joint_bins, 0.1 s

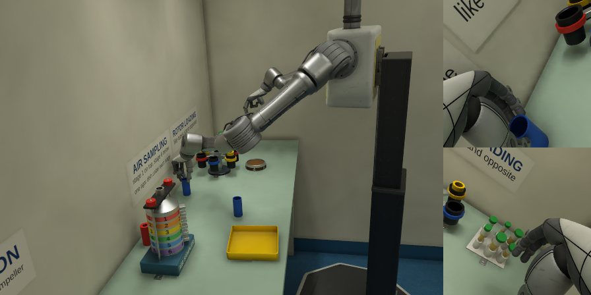R joints 31 72 -53 118 36 -52 56, 599 -350 1052, -1 0 -100, 99 15 -1, 64, tips 12 11 134, 26 91 136, 7 91 136, -11 43 71. L joints 40 41 -61 78 41 -38 29, 720 236 899, 0 0 -100, -91 40 0, 29, tips 15 -29 133, 26 -74 135, 7 -74 135, -11 -44 69. Torso joints 924. Base. Camera -153 1537 1589, 43 -84 -33, -90 -44 -8

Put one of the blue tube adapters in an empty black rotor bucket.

128 128 128 128 128 128 128 156 128 128 128 128 128 128 128 128 128 128 128 128 128 128 128 129 128 128 128 33 128 127 127 128 129 128 128 129 128 128 128 127 128 128 128 128
